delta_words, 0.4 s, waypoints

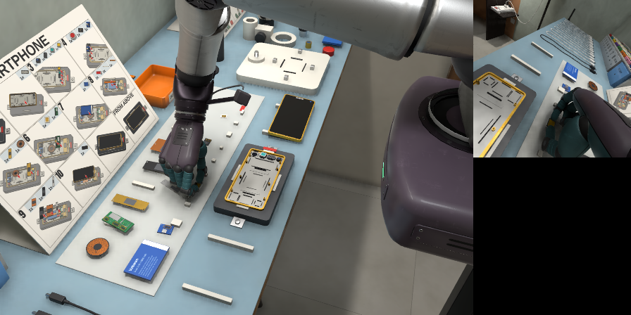R -76 668 660, 11 99 -5, -33 -1 -94, 3, tips 18 33 106, 18 59 108, 7 44 71, -10 40 63, -21 39 56. Camera 674, 0 66 75, 100 -1 0

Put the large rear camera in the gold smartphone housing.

R up 11 close 3t500504498i501497498m500500496r500500496l501501497
